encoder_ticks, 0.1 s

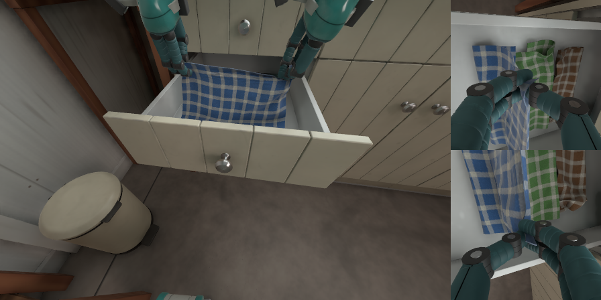R joints 120 57 -106 117 63 -53 101, 515 -82 761, 35 15 -93, 94 -8 34, 0, tips 0 -2 144, 12 0 145, -12 5 148. L joints 125 61 -113 118 -115 55 92, 520 147 761, 35 -1 -94, 94 -4 35, 0, tips 0 0 143, 12 -1 147, -12 -6 147. Torso joints 372. Base. Head 7 49. Camera 171 10 891, 66 8 -75, 12 -99 0
3415,2695,841,3378,2764,1446,3198,0,0,-2,144,12,0,145,-12,5,148,3467,2742,759,3389,742,2672,3089,0,0,0,143,12,-1,147,-12,-6,147,372,0,0,2048,2127,2602

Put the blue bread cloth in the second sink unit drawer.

3402,2683,830,3353,2742,1462,3201,0,0,27,123,12,-23,131,-12,-23,130,3448,2730,757,3367,711,2659,3096,0,0,-28,123,12,25,130,-12,21,131,373,0,0,2048,2127,2602
